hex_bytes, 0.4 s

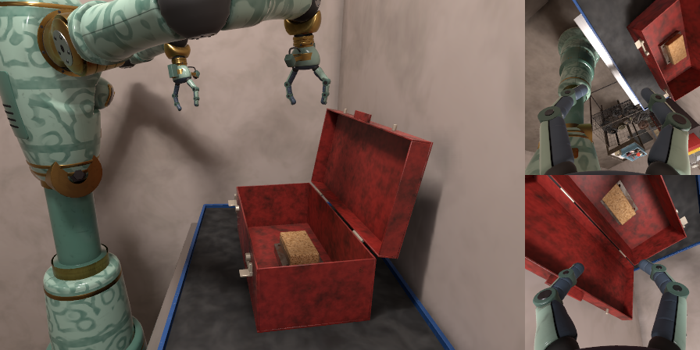R 86 65 693, 11 99 11, -88 5 48, 51, tips 0 -32 96, 0 30 97. L -194 99 921, 15 97 -19, 82 -23 -52, 50, tips 0 32 97, 0 -28 97. Camera 431, 0 30 95, 100 0 0

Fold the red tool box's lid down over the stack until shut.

77D6BC8378686224FD9788008138048007D58017B4817AFA51A75E614A2A80078380180084A801
